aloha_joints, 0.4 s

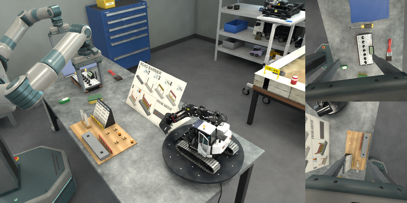R joints 127 61 -101 97 -69 109 -62, 532 -431 336, 0 0 -100, -99 -17 0, 88. L joints 123 51 -97 111 -64 100 -19, 509 276 305, 0 0 -100, 98 18 0, 128. Torso joints 521. Base. Camera 373 -1454 878, 35 76 -55, 89 -45 -6
[2.142, 0.887, -1.687, 1.939, -1.120, 1.743, -0.325, 1.00, 2.221, 1.065, -1.760, 1.690, -1.206, 1.906, -1.085, 0.69, 0.521, 0.000, 0.000, 0.000]

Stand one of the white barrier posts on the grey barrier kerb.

[2.141, 0.888, -1.688, 1.940, -1.121, 1.742, -0.324, 1.00, 2.246, 1.028, -1.730, 1.926, -1.094, 1.839, -0.818, 0.22, 0.521, 0.000, 0.000, 0.000]
